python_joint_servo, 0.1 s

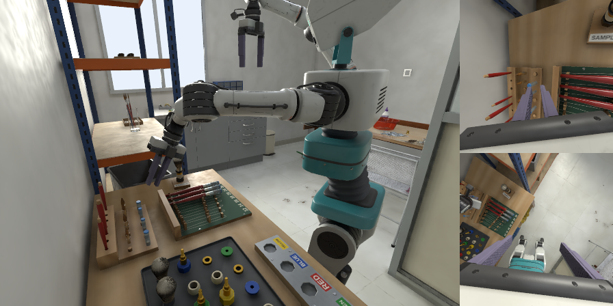R joints 146 -4 -123 44 152 -111 42, 440 -27 1338, 0 0 -100, 0 -100 0, 128. L joints 99 53 -115 87 68 -77 25, 561 449 927, 22 42 -88, -21 -86 -46, 22. Torso joints 398. Base. Camera -148 869 1316, 59 -73 -34, -78 -62 -2
right.servo_j([2.552, -0.063, -2.143, 0.766, 2.653, -1.936, 0.737])
right.gripper.move(0.128)
left.servo_j([1.720, 0.918, -2.005, 1.517, 1.178, -1.337, 0.434])
left.gripper.move(0.022)
torso.move(0.398)
base.move(0.000, 0.000, 0.000)

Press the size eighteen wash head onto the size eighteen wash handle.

right.servo_j([2.551, -0.066, -2.143, 0.760, 2.653, -1.940, 0.735])
left.servo_j([1.708, 0.939, -1.982, 1.467, 1.186, -1.294, 0.528])
torso.move(0.397)
